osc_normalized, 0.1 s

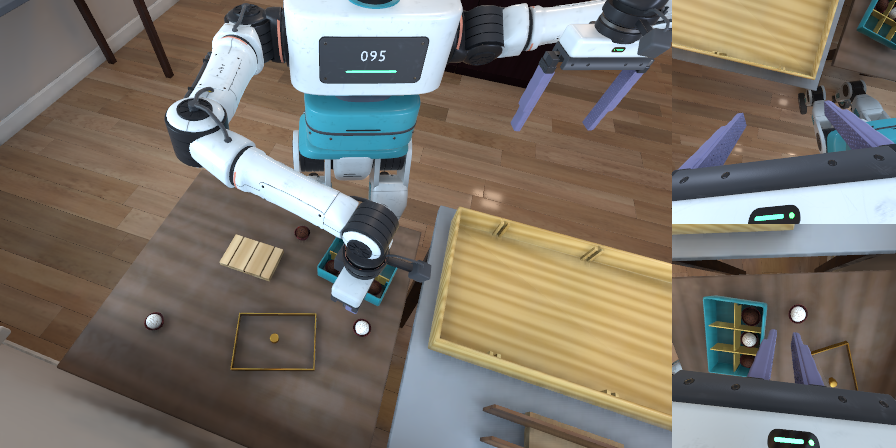R 525 -40 83, -1 0 -100, 86 -52 -1, 24. L 280 329 309, 0 0 -100, 0 -100 0, 128. Base. Camera 774 -105 735, -55 4 -84, 4 100 2

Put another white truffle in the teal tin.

[0.054, 0.019, -0.038, 0.000, 0.000, 0.000, 0.62, 0.000, 0.000, 0.000, 0.000, 0.000, 0.000, -1.00, 0.000, 0.000, 0.000]
